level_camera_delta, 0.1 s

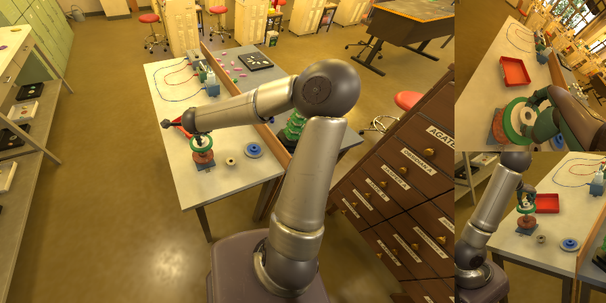R -112 577 517, 0 100 0, 0 0 100, 32, tips 15 22 124, 24 69 126, 6 69 125, -10 41 58, -22 41 53. Camera 733, 0 79 62, 100 0 0

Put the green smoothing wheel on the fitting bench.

R520474522500502500485t503528491i498486496m499488496r499501499l500501498
